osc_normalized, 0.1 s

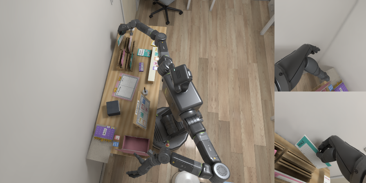R 186 -877 211, 19 -21 -96, 87 -42 26, 0, tips 17 41 123, 21 54 125, 4 50 125, -12 48 121, -28 49 109. L 462 322 466, 62 -53 -58, -64 -77 2, 96, tips 15 12 123, 21 -106 124, 4 -106 125, -13 -107 122, -28 -104 102. Base. Camera 385 420 1705, -8 -40 -91, -94 33 -6

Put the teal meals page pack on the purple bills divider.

[0.016, 0.034, 0.020, 0.012, -0.011, 0.000, 1.00, 0.000, 0.000, 0.000, 0.000, 0.000, 0.000, 0.000, 0.000, 0.000, 0.000, 0.000, 0.000, 0.000, 0.000, 0.000, 0.000, 0.000, 0.000, 0.000, 0.000, 0.000, -1.00, 0.000, 0.000, 0.000, 0.000, 0.000, 0.000, 0.000, 0.000, 0.000, 0.000, 0.000, 0.000, 0.000, 0.000, 0.000, 0.000, 0.000, 0.000]
